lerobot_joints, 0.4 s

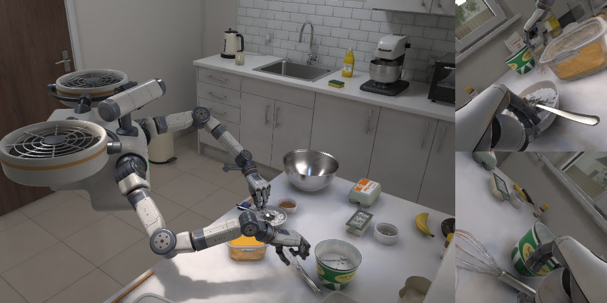R joints 35 52 -15 80 52 -51 -10, 586 -397 84, 32 -12 -94, 94 16 30, 38, tips 14 20 124, 23 73 125, 6 74 125, -10 40 66, -21 39 59. L joints 98 19 -136 70 29 26 75, 540 -30 40, 8 -36 -93, -38 85 -37, 0, tips 15 -42 124, 23 -55 125, 6 -56 125, -10 -42 56, -22 -41 51. Torso joints 465. Camera 235 -1384 975, 11 89 -44, 99 -12 1
{"right_j1.pos": 34.9, "right_j2.pos": 51.6, "right_j3.pos": -15.2, "right_j4.pos": 79.6, "right_j5.pos": 52.2, "right_j6.pos": -51.3, "right_j7.pos": -10.4, "right_grip.pos": 40, "right_thumb_x.pos": 14.4, "right_thumb_y.pos": 20.1, "right_thumb_z.pos": 123.9, "right_index_x.pos": 23.3, "right_index_y.pos": 73.3, "right_index_z.pos": 124.9, "right_middle_x.pos": 5.8, "right_middle_y.pos": 73.6, "right_middle_z.pos": 124.7, "right_ring_x.pos": -9.6, "right_ring_y.pos": 40.4, "right_ring_z.pos": 66.0, "right_little_x.pos": -21.0, "right_little_y.pos": 38.7, "right_little_z.pos": 59.1, "left_j1.pos": 98.3, "left_j2.pos": 18.5, "left_j3.pos": -136.1, "left_j4.pos": 69.9, "left_j5.pos": 29.1, "left_j6.pos": 25.9, "left_j7.pos": 74.8, "left_grip.pos": 0, "left_thumb_x.pos": 15.1, "left_thumb_y.pos": -42.1, "left_thumb_z.pos": 123.8, "left_index_x.pos": 23.2, "left_index_y.pos": -55.2, "left_index_z.pos": 124.9, "left_middle_x.pos": 5.8, "left_middle_y.pos": -55.8, "left_middle_z.pos": 124.7, "left_ring_x.pos": -10.2, "left_ring_y.pos": -42.3, "left_ring_z.pos": 56.1, "left_little_x.pos": -21.7, "left_little_y.pos": -41.3, "left_little_z.pos": 51.1, "t1.pos": 464.6}

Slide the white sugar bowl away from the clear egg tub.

{"right_j1.pos": 34.9, "right_j2.pos": 51.6, "right_j3.pos": -15.2, "right_j4.pos": 79.6, "right_j5.pos": 52.2, "right_j6.pos": -51.3, "right_j7.pos": -10.4, "right_grip.pos": 40, "right_thumb_x.pos": 14.5, "right_thumb_y.pos": 20.1, "right_thumb_z.pos": 123.9, "right_index_x.pos": 23.3, "right_index_y.pos": 73.0, "right_index_z.pos": 124.7, "right_middle_x.pos": 5.7, "right_middle_y.pos": 73.6, "right_middle_z.pos": 124.7, "right_ring_x.pos": -9.6, "right_ring_y.pos": 40.3, "right_ring_z.pos": 65.2, "right_little_x.pos": -20.8, "right_little_y.pos": 38.8, "right_little_z.pos": 58.8, "left_j1.pos": 98.4, "left_j2.pos": 18.5, "left_j3.pos": -136.1, "left_j4.pos": 70.0, "left_j5.pos": 29.0, "left_j6.pos": 25.8, "left_j7.pos": 74.9, "left_grip.pos": 0, "left_thumb_x.pos": 17.0, "left_thumb_y.pos": -58.7, "left_thumb_z.pos": 116.8, "left_index_x.pos": 21.6, "left_index_y.pos": -46.6, "left_index_z.pos": 121.7, "left_middle_x.pos": 5.3, "left_middle_y.pos": -48.0, "left_middle_z.pos": 120.5, "left_ring_x.pos": -10.3, "left_ring_y.pos": -42.4, "left_ring_z.pos": 55.9, "left_little_x.pos": -21.4, "left_little_y.pos": -41.3, "left_little_z.pos": 51.0, "t1.pos": 464.6}
